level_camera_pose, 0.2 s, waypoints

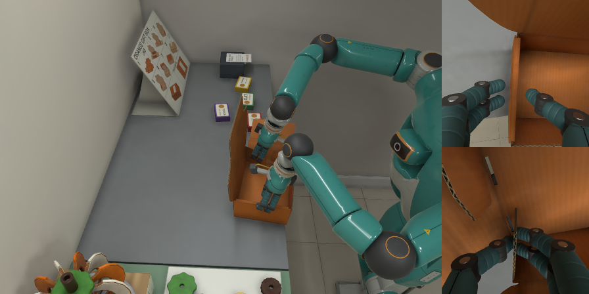R 127 867 912, -23 96 16, -40 5 -92, 0, tips 0 -8 144, 12 7 146, -12 5 146. L 124 821 681, -26 96 12, 19 -8 98, 26, tips 0 22 145, 12 -21 146, -12 -21 146. Base. Camera 920, 0 67 74, 100 0 0
R532717478477596516460505408000t500500500i500500500m500500500 L531705420474596512519492598026t500500500i500500500m500500500 B500500500

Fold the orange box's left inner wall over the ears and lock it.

R532718478478596515461506408000t500529482i500469479m500485494 L530703423484589542513460591027
